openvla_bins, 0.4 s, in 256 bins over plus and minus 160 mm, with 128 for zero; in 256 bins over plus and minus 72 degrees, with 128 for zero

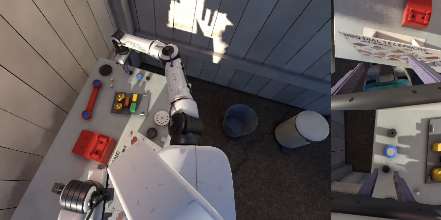R -214 -250 1170, 1 36 93, -34 88 -33, 45. L -192 287 685, 1 36 93, 3 -93 36, 128. Base. Camera 1058, -1 -36 -93

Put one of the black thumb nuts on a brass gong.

127 133 138 127 128 128 89 128 128 128 128 128 128 255 128 128 128
